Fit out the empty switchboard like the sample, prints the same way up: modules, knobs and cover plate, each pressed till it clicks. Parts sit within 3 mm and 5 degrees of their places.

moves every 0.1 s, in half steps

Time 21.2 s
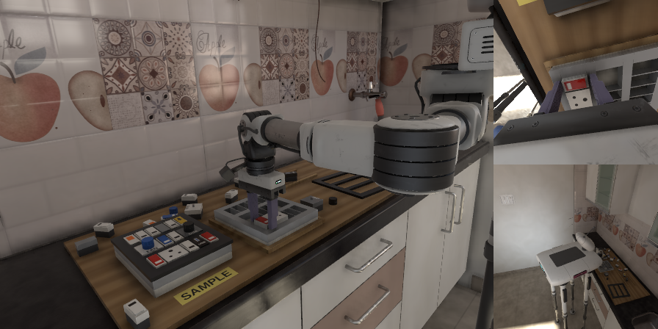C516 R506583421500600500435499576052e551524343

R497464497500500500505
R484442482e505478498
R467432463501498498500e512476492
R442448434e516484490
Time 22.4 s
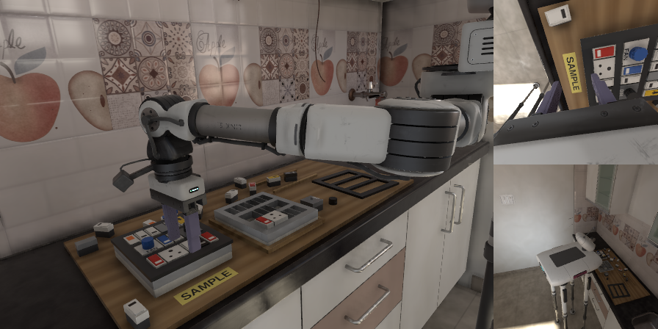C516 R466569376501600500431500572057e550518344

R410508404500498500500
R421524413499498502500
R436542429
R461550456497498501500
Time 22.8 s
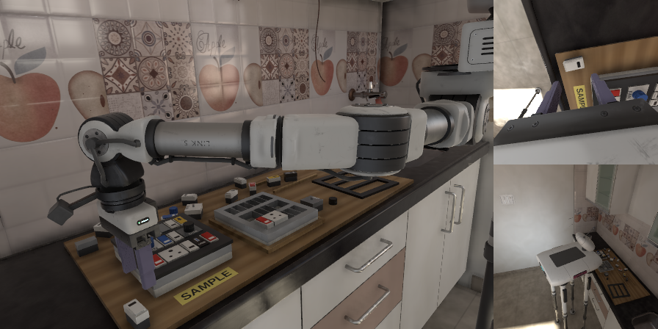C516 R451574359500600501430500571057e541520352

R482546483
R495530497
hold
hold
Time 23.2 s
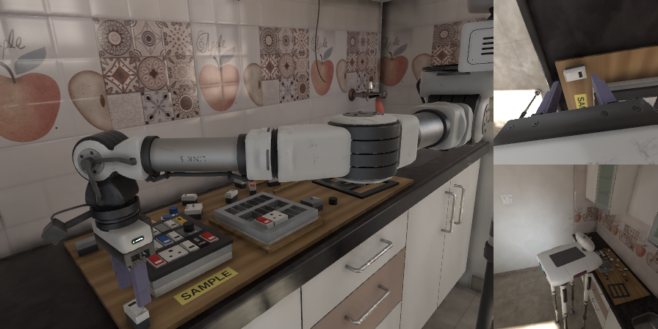C516 R450579358500600500429500571057e539523354

hold
R499516497
R497532497
R497542497
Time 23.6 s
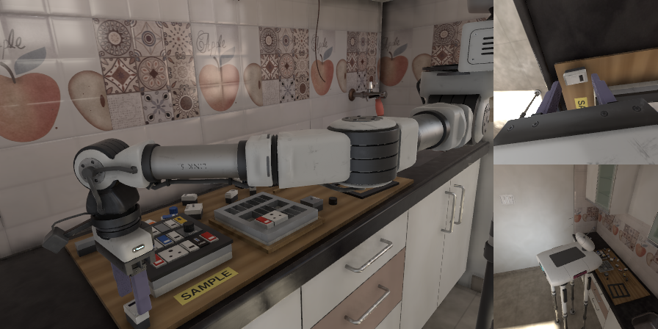C516 R449583358500600500429500571057e539525354

R498536499500500500473
R500522500
hold
hold
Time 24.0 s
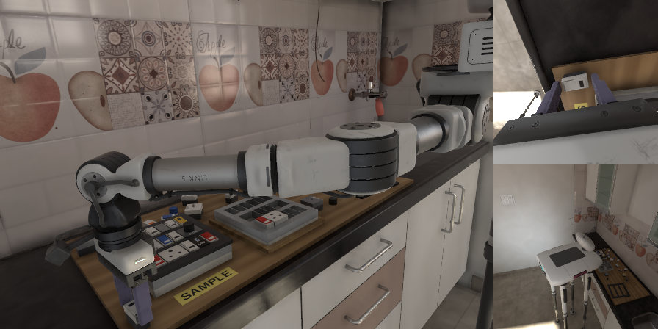C516 R449587358500600500429500571054e539527355

hold
hold
R500496500
R500482500
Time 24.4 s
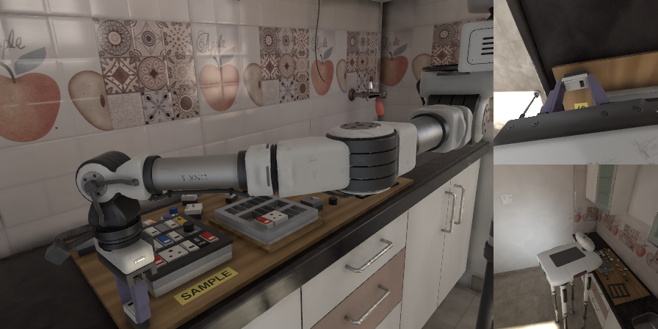C516 R449586358500600500429500571044e539527355

R500462500
R500430500500502500500
R503408508500508500500
R520412538500534500500
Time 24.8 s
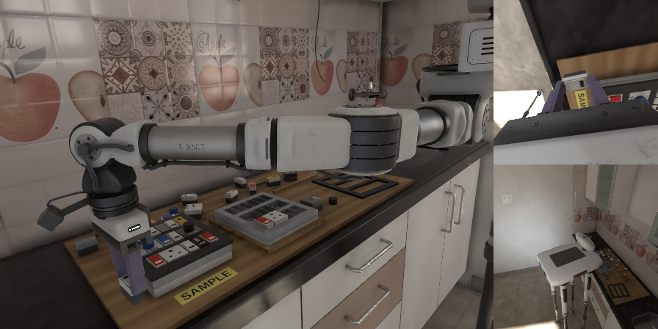C516 R450571359500600500432500574044e539521355

R537436572502564501500e525478474
R550466593503582499500
R555488600503590499500
R556500603501592498500
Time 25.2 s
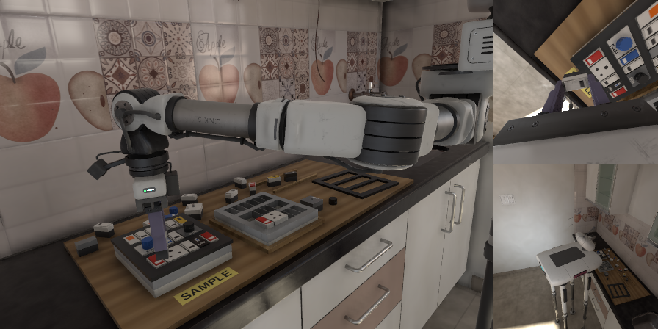C516 R460565378499600500484500599044e544518349

R555502605501594498500
R555500605501594498500
R555500605503592499500
R555500605503592499500
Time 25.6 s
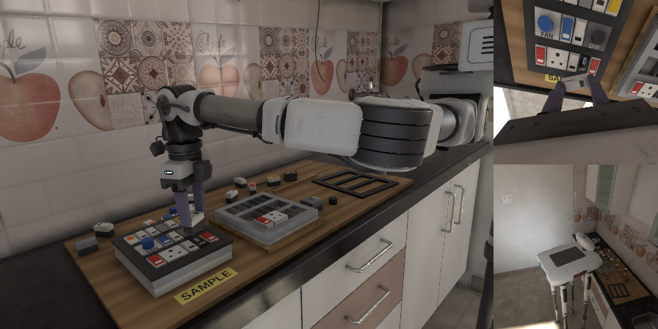C516 R471565399500600500548500588044e545518348

R555502605503592499500
R554502604501592498500
R554500602501592498500
R554498602501592498500
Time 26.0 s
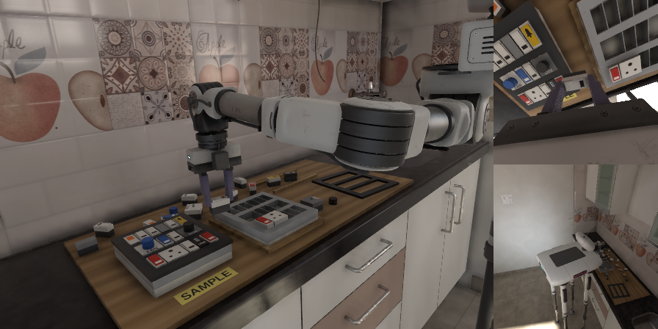C516 R481565418500600500588500548044e542518352

R554500602503592499500e468512536
R554500604503592499500e466512540
R555500605503592499500e462510549
R556500603500590500500
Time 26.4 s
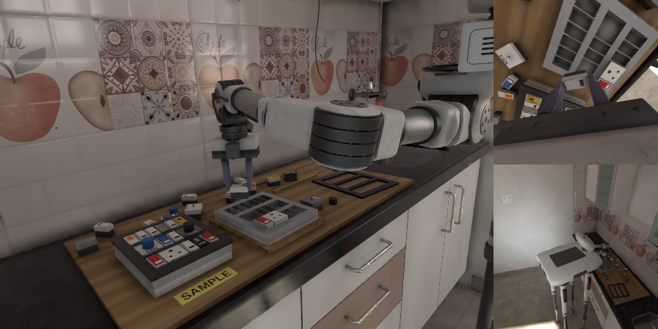C516 R494565441500600500597500476044e535520360

R554502602500590500500
R550514593500584500500
R544528582501574498500
R529540553501548498500
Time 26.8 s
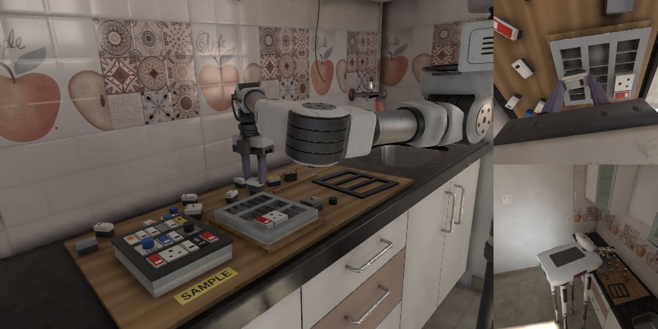C516 R504569459500600499569499428044e528521372

R512538526503522499500
R504524506502506501500
hold
R500502500
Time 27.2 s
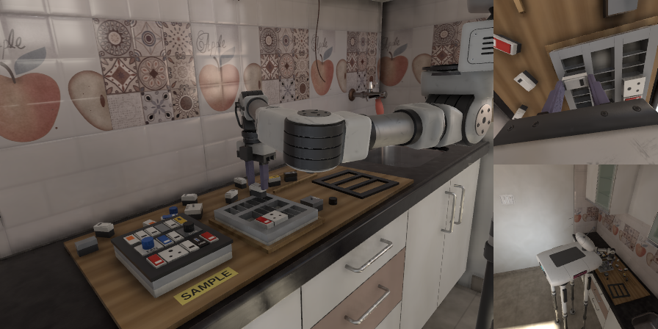C516 R505573461500600500565500424044e526524374

hold
R500500500
hold
hold
R498498499
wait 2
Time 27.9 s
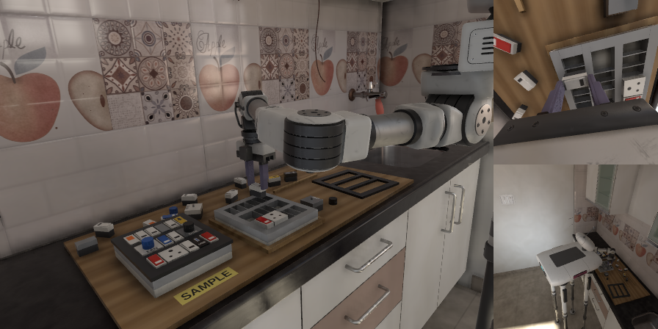C516 R505573461500600500565500424044e526524374

hold
R502512501
R502524501
R502530501
R500528500
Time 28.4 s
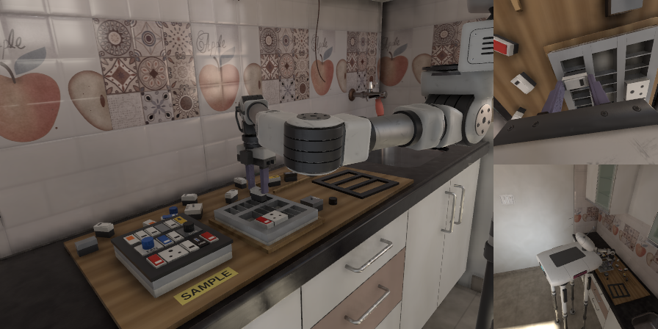C516 R505577461500600500565500424044e526526374

R500528500
R500526500
R500530500
R500530500
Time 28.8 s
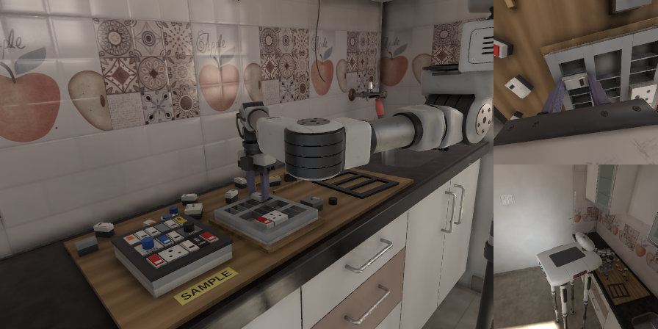C516 R505581461500600500565500424044e527528374

R500528500
hold
hold
R500510500
R500502500499500497510
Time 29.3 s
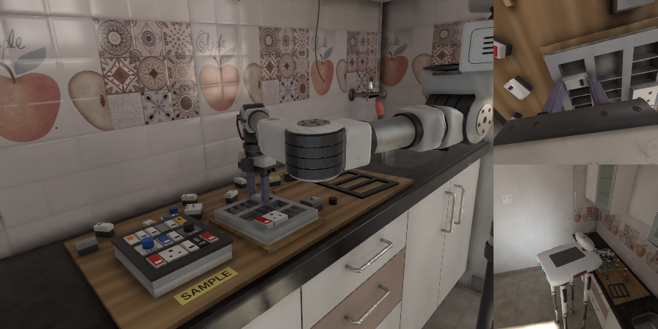C516 R505582461500600500565501424044e527528374

R500500500499500497508
hold
R500500500500500500500
hold
R500498500
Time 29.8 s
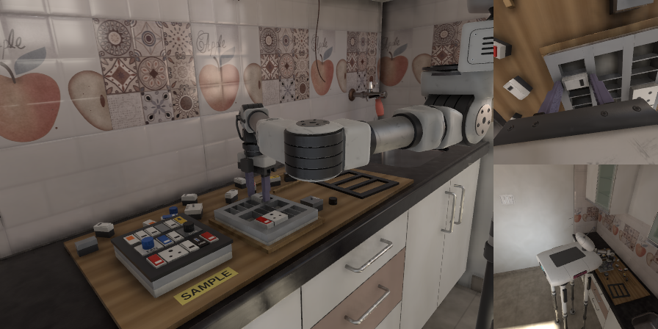C516 R505582461500600500565500424052e527528374

R500496500
R500482500
R500464504500498500505e496486505
R506444525500484500500
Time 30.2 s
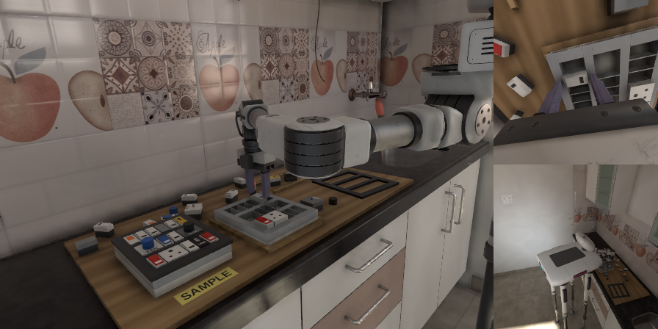C516 R505579461500600500565500424052e526526374

R513436552500468500500
R523452585498446499500
R530476613499430502500
R534494628499420502500
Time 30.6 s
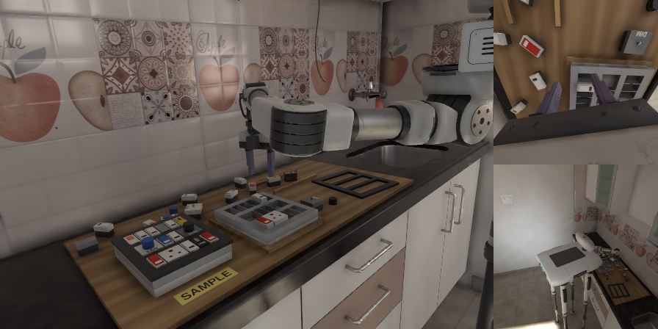C516 R508569474501600500584499445057e521520389

R536500629499418502500
R536502629500418500500e485496623
R535506626502420501500
R531524611502428501500
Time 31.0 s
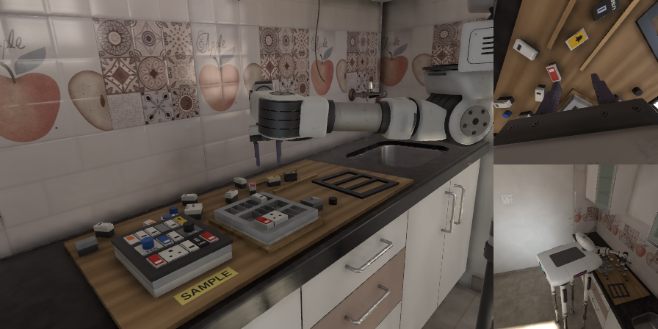C516 R516569504501600500600500507057e518518414

R525542590499440502500
R514548555500464500500
R505544522502486501500
R499526502
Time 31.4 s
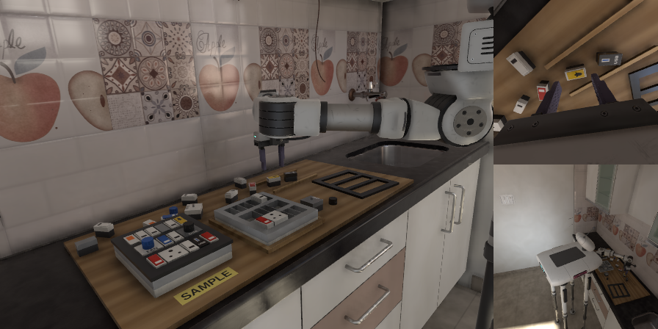C516 R520577516501600500594500534057e519521427

R499510497
R500500500500500500500
R500500500
R500502500
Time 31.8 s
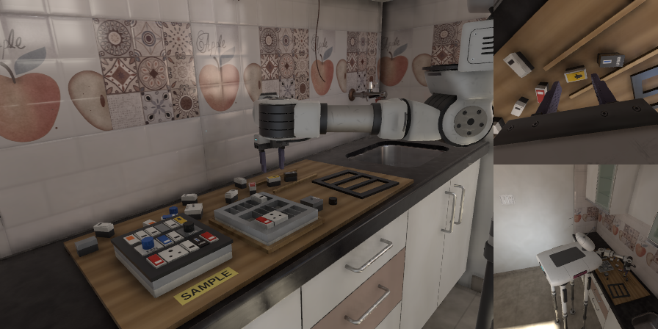C516 R520578516500600500594500535057e519522426

R500516500
R502532501
R502540501
R500538500500502500473
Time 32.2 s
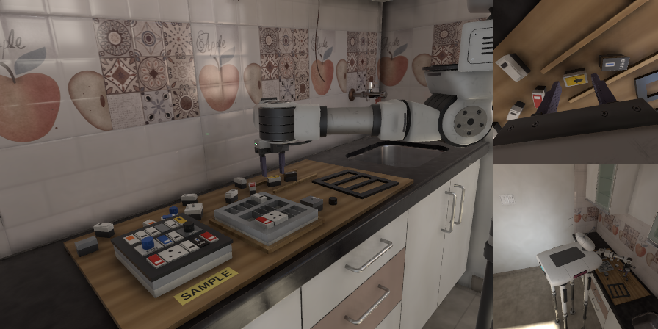C516 R520584516500600500594500535057e519524426

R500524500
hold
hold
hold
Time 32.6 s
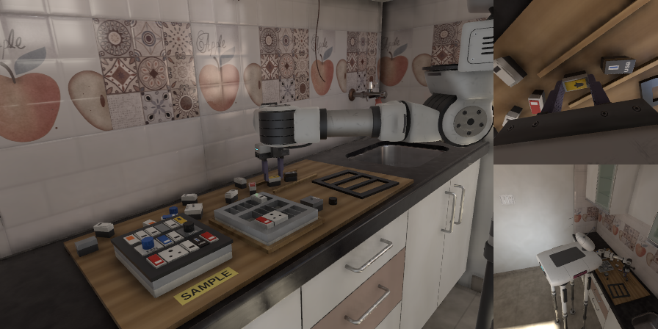C516 R520587516500600500594500534044e519526426

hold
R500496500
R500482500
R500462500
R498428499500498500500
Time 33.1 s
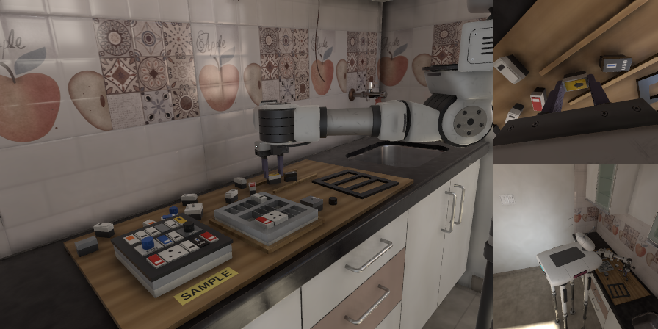C516 R520583516500600500594500534044e519524426

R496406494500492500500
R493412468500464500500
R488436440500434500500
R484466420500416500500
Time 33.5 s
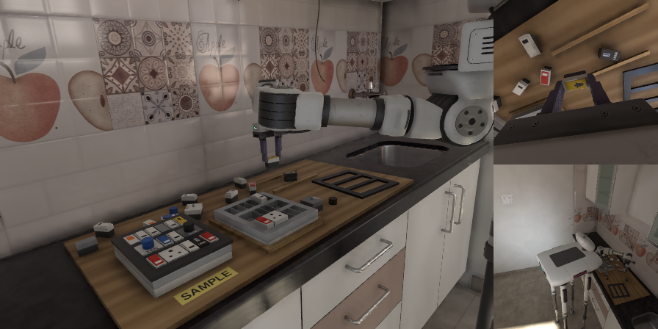C516 R519568512500600500587500549045e519515420

R482486415498410499500e500488419
R483498413498406499500e503496416
R482500415498406499500
R482500415499406502500
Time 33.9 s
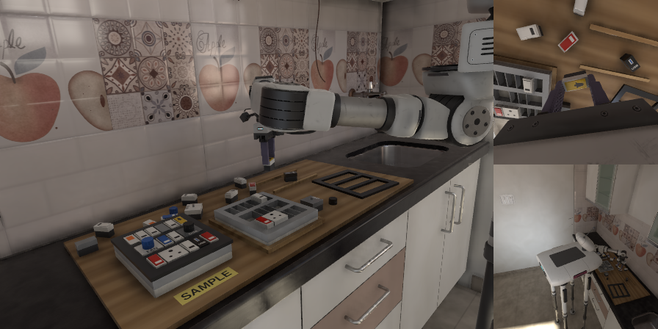C516 R515565493500600500533499594044e519513403

R482500415499408502500
R484500416500408500500
R484504416498408499500
R484516420498412499500
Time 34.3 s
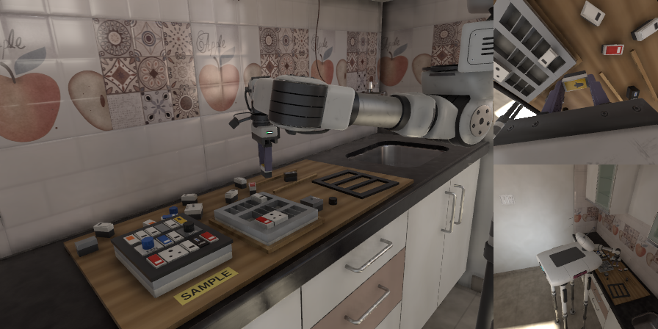C516 R511565475500600500468500595044e523510386

R486528430500424500500e522508438
R490538454500450500500
R497540479500476500500
R500526496
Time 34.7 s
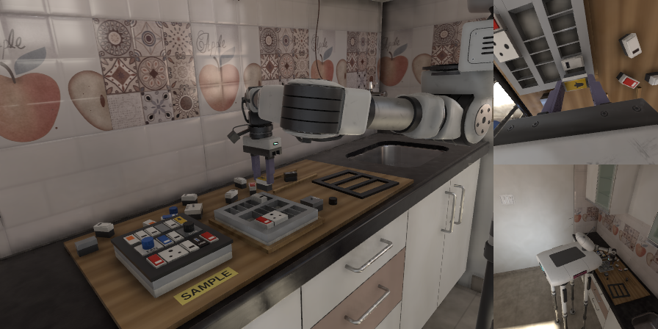C516 R509572465500600500435500576044e527512376

R500510500
hold
hold
R500510500
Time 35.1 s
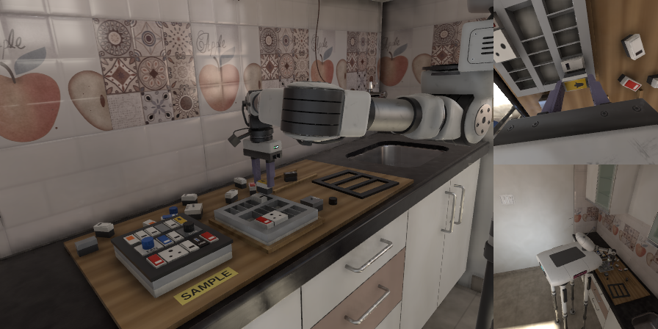C516 R509573465500600500435500576044e526513376

R502520501
R502526501
R499526502
R500526500
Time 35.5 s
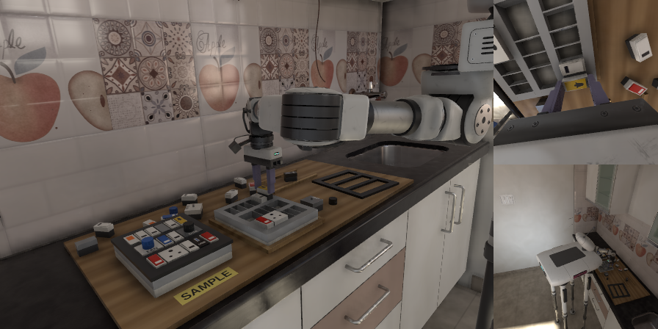C516 R509579465500600500435500576044e526515377

R500524500
R500524500
R500532500
R500530500
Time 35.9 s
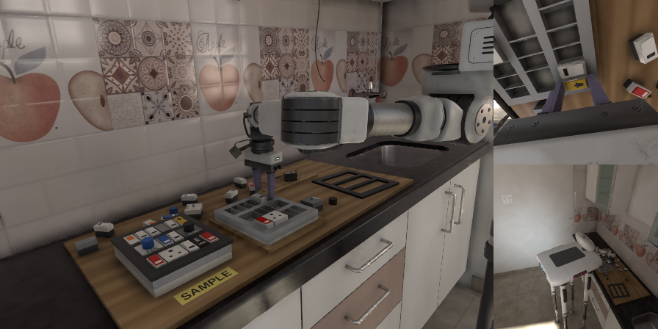C516 R510581465499600501435499576044e526516377

R501534498
R500534500
hold
hold
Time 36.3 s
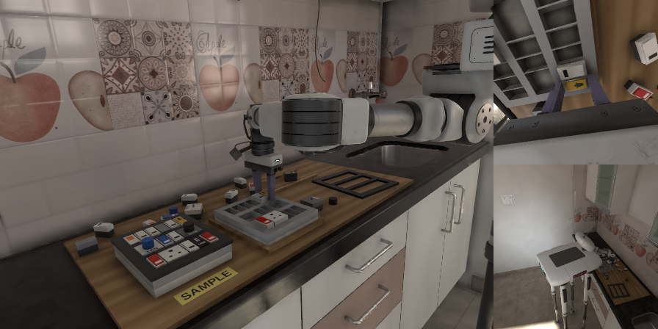C516 R509583465499600501435499576044e526517377

R500514500
R500502500498498499510
R500500500498498499508
hold
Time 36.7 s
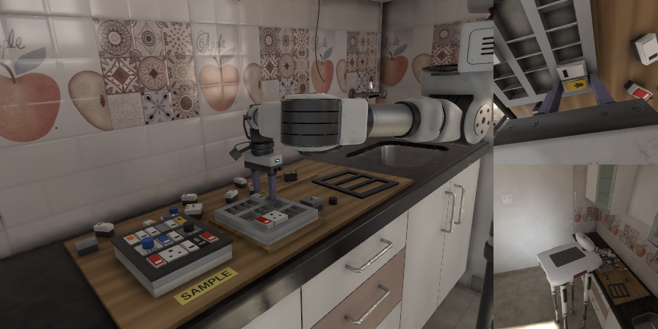C516 R509583465500600501434499576054e526517376

R501498498498500499500
R501496498
R500484500
R498468504500502500505
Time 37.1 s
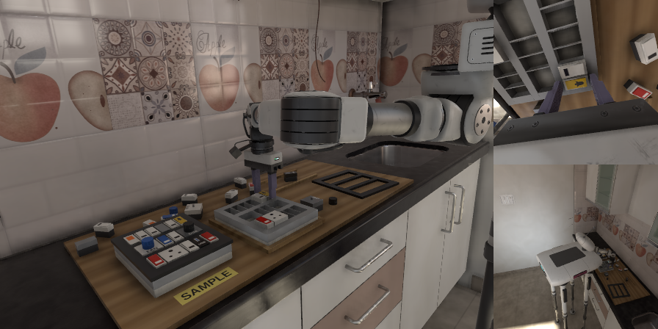C516 R510581465500600500435500576052e526516377

R495446515500508500500
R491434533500518500500
R482448569500538500500
R475472598500556500500
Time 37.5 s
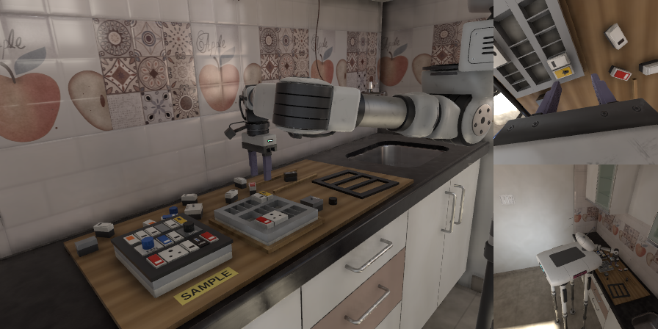C516 R508570472500600500446500584057e524511383

R471494616500566500500
R472506615500566500500
R475526598500556500500
R480544577500544500500
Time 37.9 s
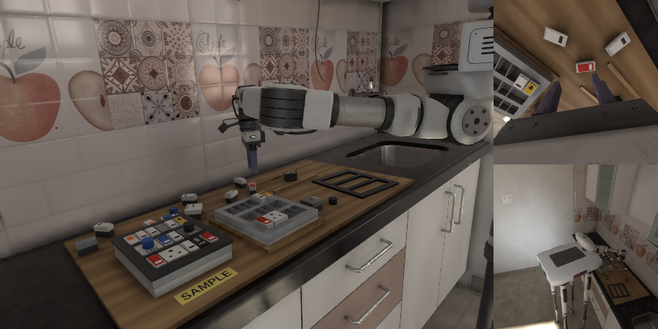C516 R502572497501600499490501600057e519514406

R488548545502526501500e494536541
R494542517
R497524501
R501510498
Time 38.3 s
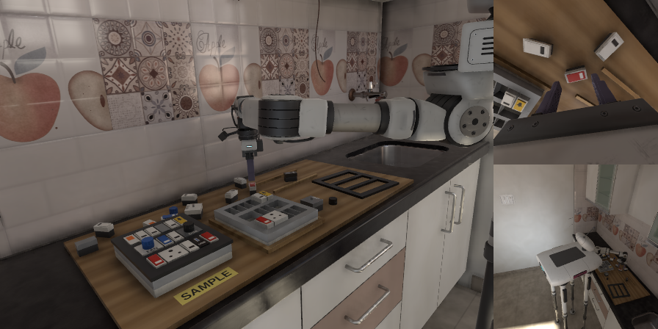C516 R500579500500600500498500600057e518519412

hold
hold
R500516500500498500500
R502532501500496500500
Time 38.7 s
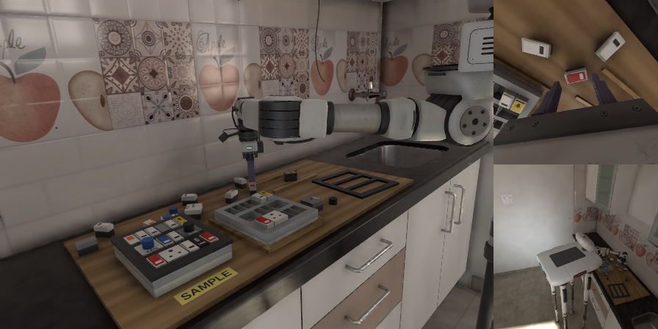C516 R501581500500600500497500600057e518519412

R502540501500496500500
R500536500500498500473
R500522500
hold
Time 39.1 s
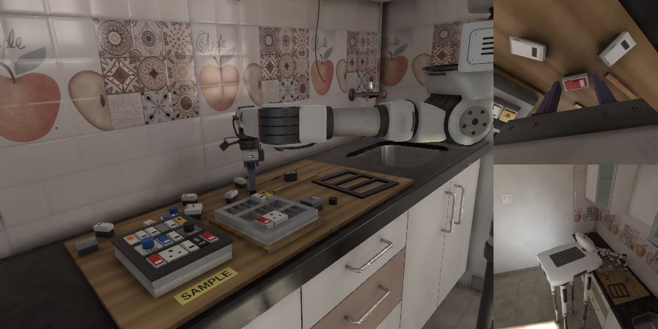C516 R501587501500600500496500600057e518523412

R500502500
hold
hold
hold
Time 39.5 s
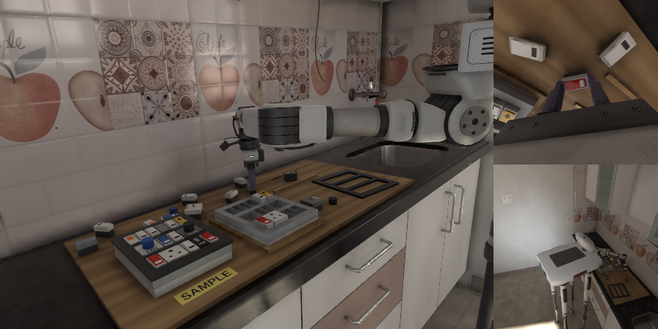C516 R501587500500600500496500600044e518523412

hold
R500496500
R500482500
R500464500
R500434500
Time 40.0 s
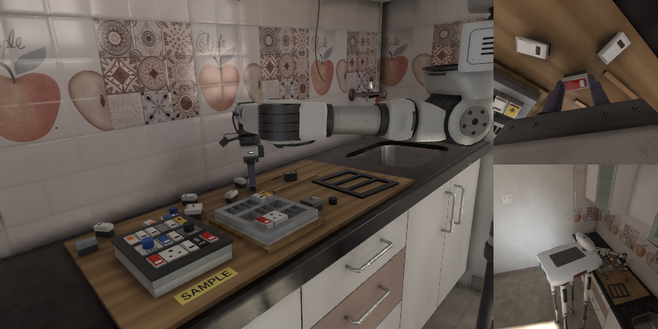C516 R501582500500600500496500600044e518521412

R502412496500504500500
R512412475500530500500
R525430450500560500500
R531460433500580500500
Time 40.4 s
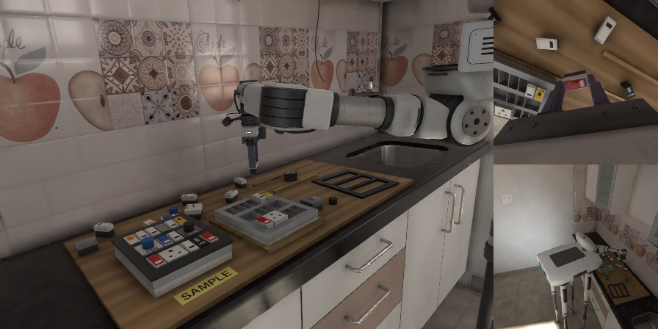C516 R504566494499600500524500597044e519513407

R535484428499586497500
R536500426499590497500e510518425
R538500427501590498500
R536500426500590500500
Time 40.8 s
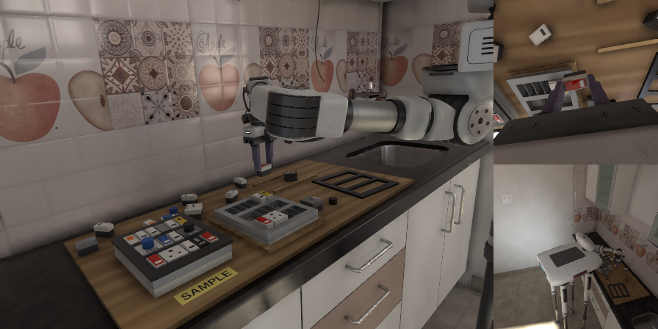C516 R512565479500600501577500564044e521515391

R538500427500590500500
R538500427499590497500
R536500426499590497500
R536500426499590497500e529524432
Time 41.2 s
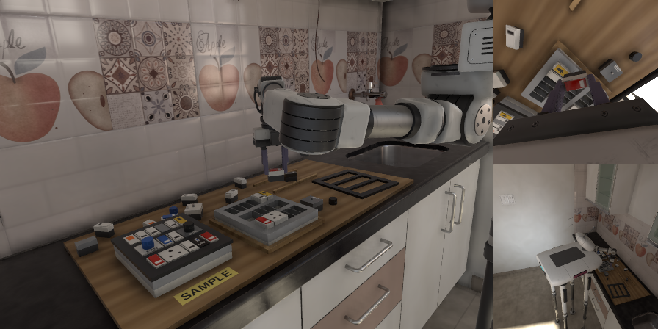C516 R519565463500600500600500506044e526517376

R536500426500590500500e533528432
R536500426500588500500e542500427
R535502428501588498500e548486429
R533514434499582497500
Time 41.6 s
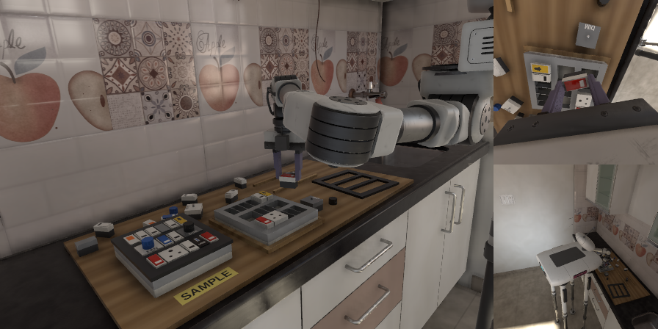C516 R526566449500600500584500446044e534519361

R530530443501572498500
R519540463500548500500
R510538483500522500500
R503524495498506499500
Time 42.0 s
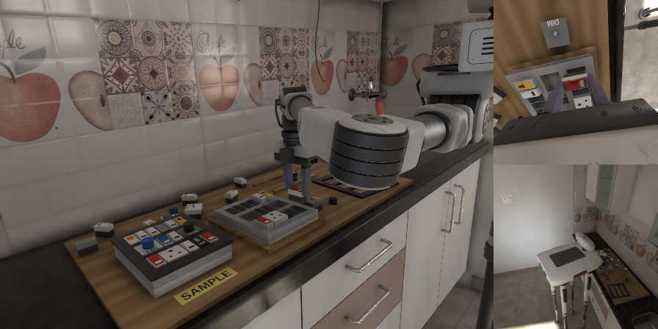C516 R530573442500600500566500425044e540525353

hold
hold
hold
R500510500
R500520500
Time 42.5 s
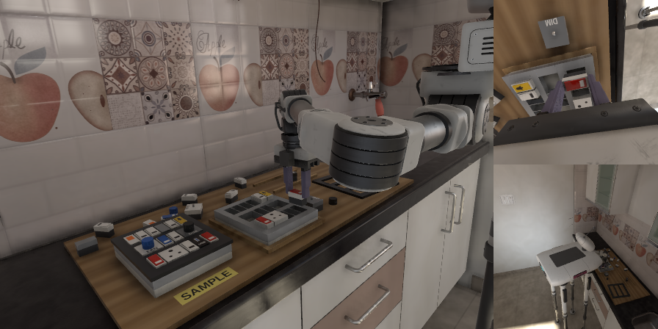C516 R530574442500600500566500425044e540525353

R500526500
R500526500
R501526498
R500524500
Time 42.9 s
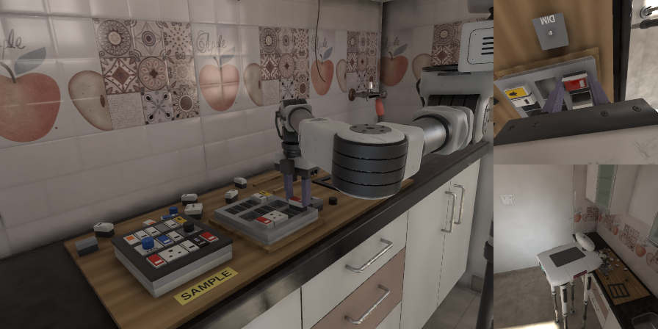C516 R530580442500600500566500425044e541528353

R500524500
R500528500
R500528500
R500532500500500500500
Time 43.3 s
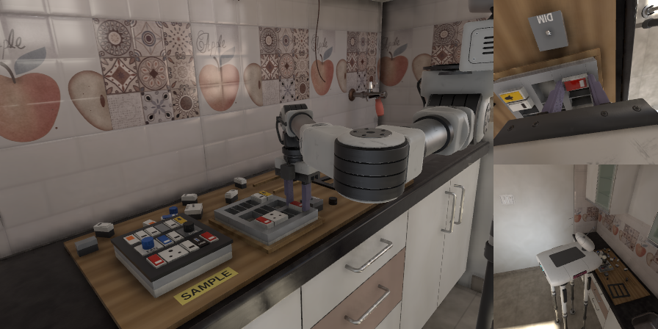C516 R530583442500600500566500425044e541529352

hold
R500524500
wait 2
R500512500
R500502500500500500510
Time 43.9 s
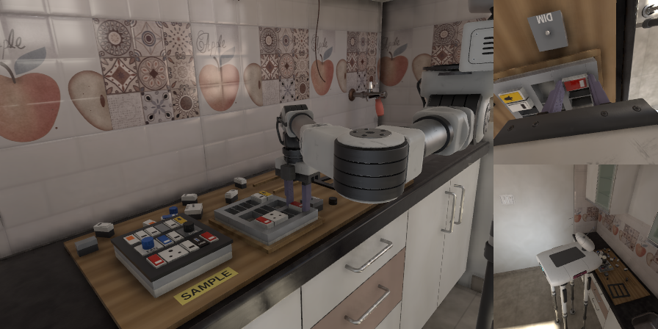C516 R530583442500600500566500425044e541530352

R500500500500500500508
hold
hold
R500496500
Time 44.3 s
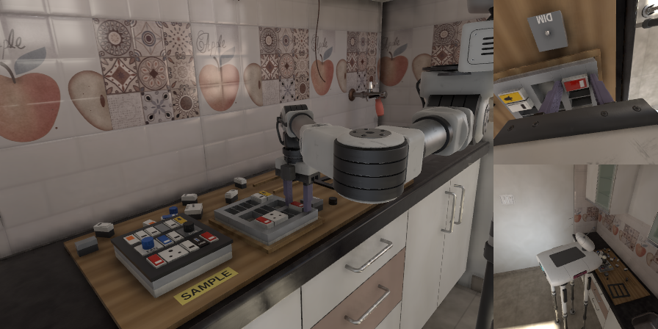C516 R530583442500600500566500425052e541529352

R500482500
R500462504500500500505
R500442524500492500500
R502432549500482500500
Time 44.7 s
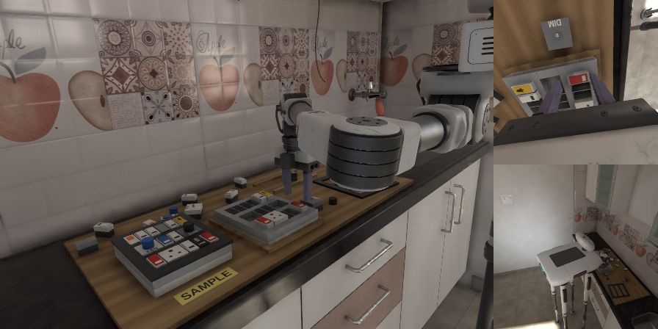C516 R530574445500600500568500427057e539526354

R506450587500468500500
R508476616500458500500
R510494632500454500500
R509498634500454500500e440488635
